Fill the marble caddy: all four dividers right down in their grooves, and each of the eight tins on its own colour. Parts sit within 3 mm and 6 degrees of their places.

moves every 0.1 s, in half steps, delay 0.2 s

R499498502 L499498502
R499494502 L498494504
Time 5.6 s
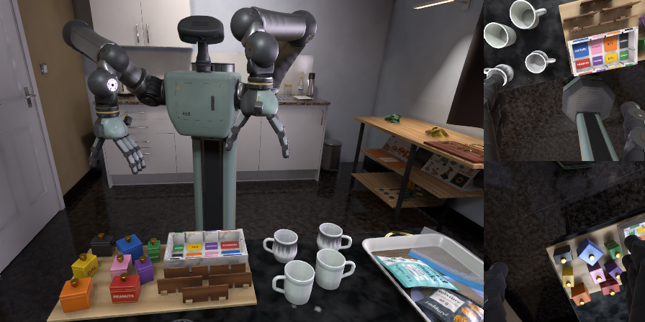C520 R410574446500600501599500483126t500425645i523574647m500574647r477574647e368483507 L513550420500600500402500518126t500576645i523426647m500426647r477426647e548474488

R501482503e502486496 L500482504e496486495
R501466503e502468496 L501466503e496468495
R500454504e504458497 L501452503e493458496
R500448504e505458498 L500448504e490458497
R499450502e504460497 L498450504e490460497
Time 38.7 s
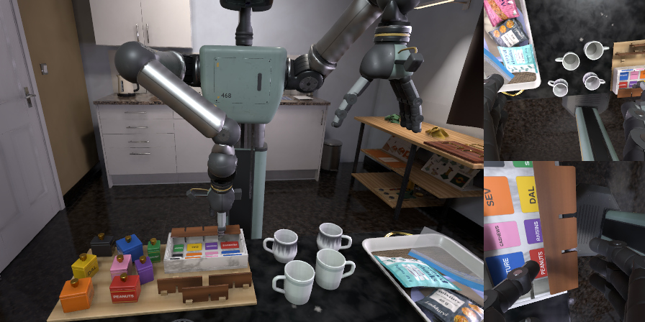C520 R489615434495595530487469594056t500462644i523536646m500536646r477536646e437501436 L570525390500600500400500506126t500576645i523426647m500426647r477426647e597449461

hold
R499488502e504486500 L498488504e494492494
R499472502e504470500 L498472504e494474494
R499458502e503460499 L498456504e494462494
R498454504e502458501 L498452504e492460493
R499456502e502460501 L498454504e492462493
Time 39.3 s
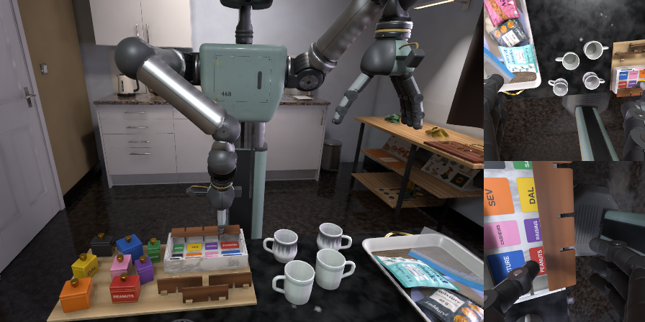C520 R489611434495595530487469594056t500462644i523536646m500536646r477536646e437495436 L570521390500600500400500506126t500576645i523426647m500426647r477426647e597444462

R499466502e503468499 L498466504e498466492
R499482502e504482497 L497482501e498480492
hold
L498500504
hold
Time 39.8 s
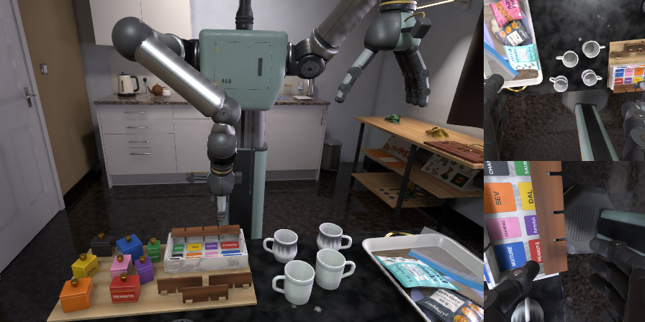C520 R489603434495595530487469594056t500462644i523536646m500536646r477536646e437488436 L570513390500600500400500506126t500576645i523426647m500426647r477426647e597436461

hold
hold
Re489520499
Re480538498
Re479548500
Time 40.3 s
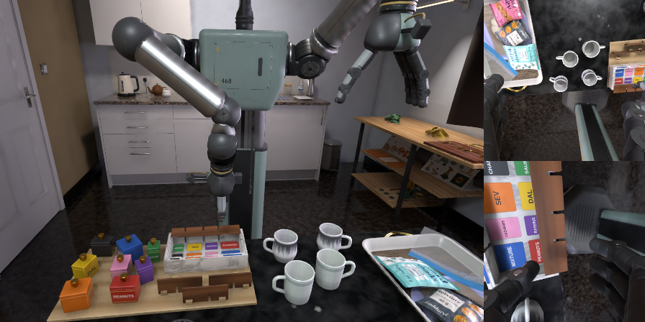C520 R489603434495595530487469594056t500462644i523536646m500536646r477536646e436489436 L570513390500600500400500506126t500576645i523426647m500426647r477426647e597436461

Re480552503
Re482556504
R498498504t500502500i500498500m500498500r500498500e486544506
R495498504494500499500t500506500i500494500m500494500r500494500
R493498505488500498500t500509500i500491500m500491500r500491500
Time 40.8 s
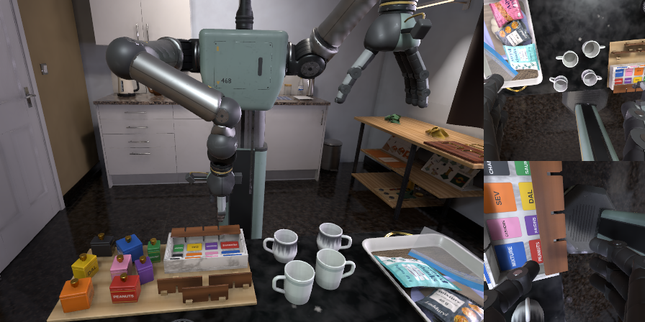C520 R489603434495595530487469594056t500462644i523536646m500536646r477536646e430502437 L570513390500600500400500506126t500576645i523426647m500426647r477426647e597436461

R490500510479500498500t500511500i500489500m500489500r500489500e475480505
R485504515470500497500t500511500i500488500m500488500r500488500e467480507
R481508519462500495500t500511500i500489500m500489500r500489500e458492511
R480512521458500493500t500502500i500499500m500499500r500499500e459500512
R480514521452500492500i500499500m500499500r500499500e467508511
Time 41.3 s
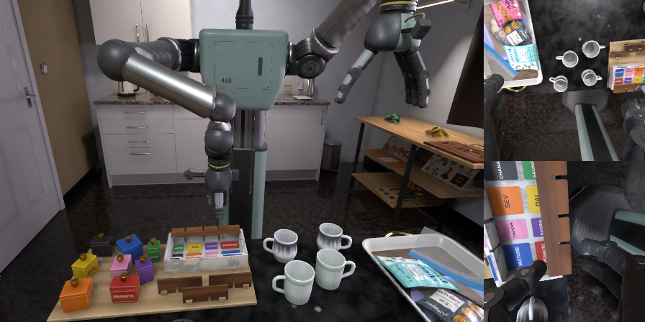C520 R486604436497599512487488598032t500474645i523523647m500523646r477523647e422500439 L570513390499600500400500506126t500576645i523426647m500426647r477426647e597437462

R476520523447500494500t500501500i500498500m500498500r500498500e475530509
R474520522445500493500t500500501i500499500m500499500r500499500e483548511
R475522521443502492500t500504499i500498499m500499499r500499499e501558507
R476522519445502493500t500501500i500498500m500498500r500498500e523566503
R481522522449500493500t500504500e534592509
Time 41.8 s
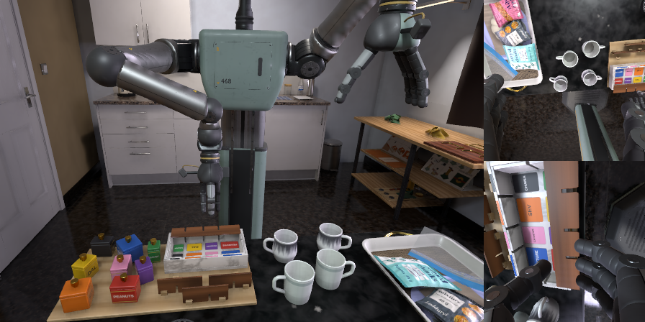C520 R480609440504594465488535593026t500476645i523520647m500520646r477520647e417509441 L570513390500600500400500506126t500576645i523426647m500426647r477426647e597436461

R497518519463498493500t500502500i500499500m500499500r500499500e477632547
R493512512472498496500t500500501e429628580
R478512506475502500500t500499500e449574557
R482510508475502500500t500503499i500499500m500499500r500499500e491526518
R491510509474500497500t500502500e520510497
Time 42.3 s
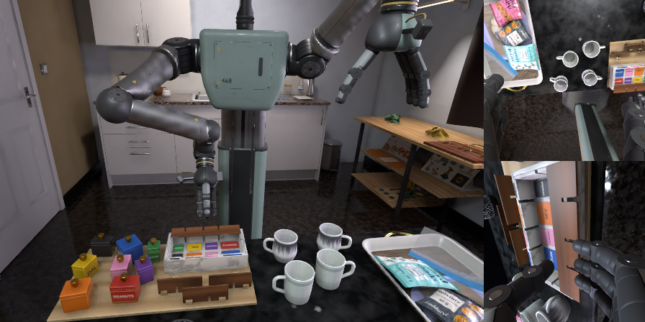C520 R476614444509575434491566574022t500479645i523518646m500518646r477518646e410536453 L570513390499600500400499506126t500576645i523426647m500426647r477426647e597437461

R490518510470500497500t500503499m500499500e538512489
R487522511468500496500t500505499i500498500m500498500r500498500e544516490
R487520511470500497500t500499500i500501500m500501500r500501500e538526500
R490518510477500497500m500501500
R493516508488500498500t500498501i500501501m500501501r500501501
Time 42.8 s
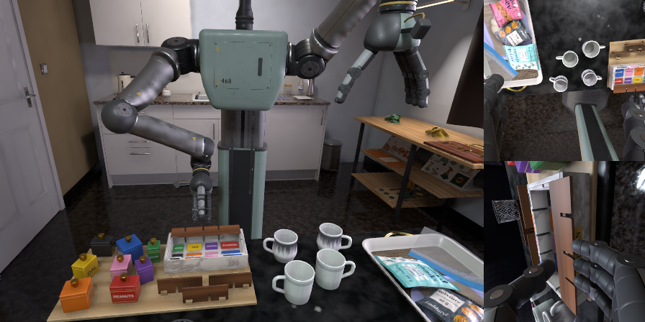C520 R473618445510554417494584554017t500482644i523517646m500517646r477517646e418541453 L570513390500600500400500506126t500576645i523426647m500426647r477426647e597436461

R495512504496500500500
R499508502
Ri500499500m500499500r500499500
hold
R499500502
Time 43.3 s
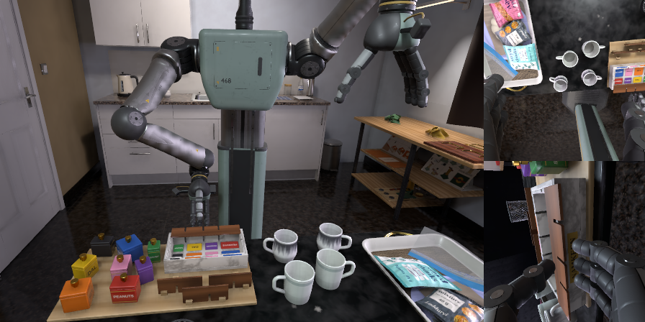C520 R472622446510547412495588546020t500480645i523518647m500518647r477518647e421544454 L570513390500600500400500506126t500576645i523426647m500426647r477426647e597436461

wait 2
R500498500
R500500496
R500500491
R501500489
R501502485
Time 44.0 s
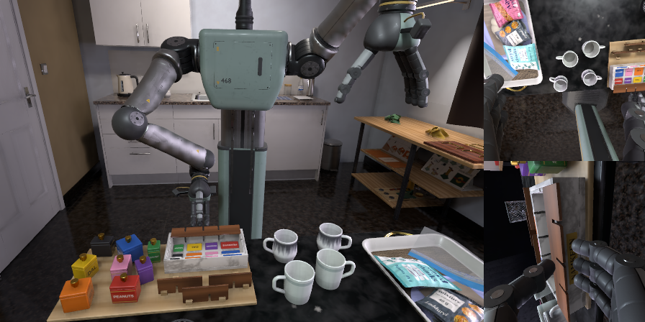C520 R472622445510547412495588547020t500480645i523517647m500518647r477518647e422544453 L570513390500600500400500506126t500576645i523426647m500426647r477426647e597436461

R501502482
R501502485
R502502488500502500500
R500500491
R501500494
